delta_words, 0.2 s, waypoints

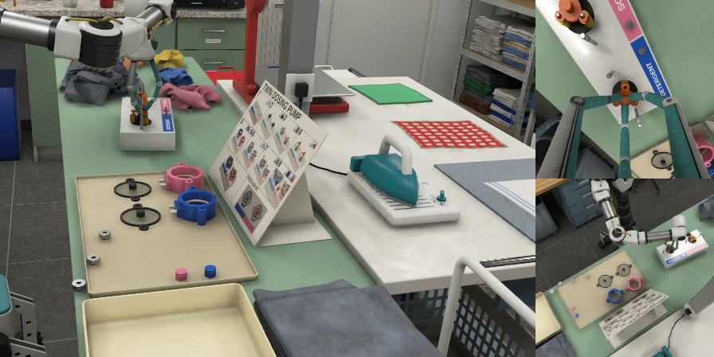R -337 637 1927, 0 100 0, 64 0 -76, 12, tips 0 -11 199, 12 7 199, -10 6 199. Base. Camera 752, 3 40 92, 100 -7 0

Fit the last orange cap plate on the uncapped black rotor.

R down 5 away 1 close 12t500503499i494497498m506497498 B500500500
